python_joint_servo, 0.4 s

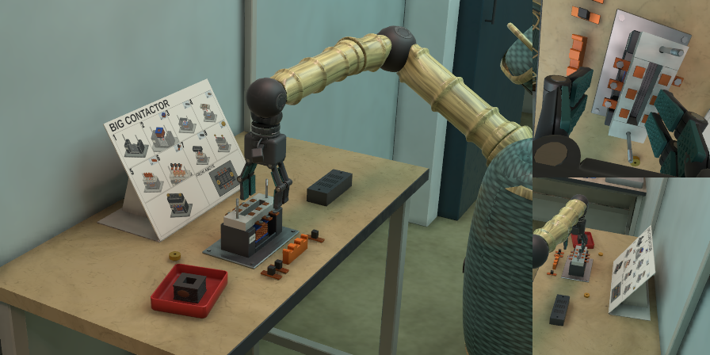R joints 119 19 80 100 -63 -86 -8, 649 101 131, 0 0 -100, 100 -8 0, 74. Torso joints 442. Camera -101 1670 937, 39 -83 -40, -90 -44 1
arm.servo_j([2.080, 0.340, 1.402, 1.750, -1.102, -1.499, -0.138])
arm.gripper.move(0.074)
torso.move(0.442)

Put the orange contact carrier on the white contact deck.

arm.servo_j([2.100, 0.354, 1.413, 1.916, -1.091, -1.442, 0.001])
arm.gripper.move(0.042)
